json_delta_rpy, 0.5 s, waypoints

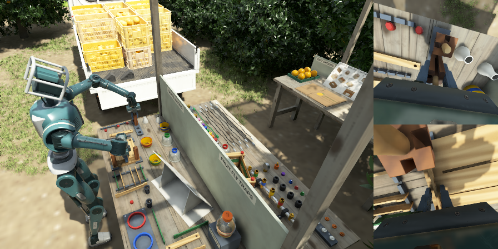R 368 -115 44, 0 1 -100, 0 100 1, 22. L 547 299 95, 0 0 -100, 100 0 0, 30. Base. Camera 268 -1409 1297, 33 72 -61, 91 -41 0

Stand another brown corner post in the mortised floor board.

{"right": {"position": {"x": 0.4, "y": -2.7, "z": 86.3}, "rotation": {"roll": 0.1, "pitch": -0.2, "yaw": -1.3}}, "left": {"position": {"x": -25.0, "y": -46.2, "z": 26.2}, "rotation": {"roll": 0.1, "pitch": -0.1, "yaw": 22.6}, "grip": 0.00}, "base": {"forward": 0.0, "left": 0.1, "turn_left": 0.0}}
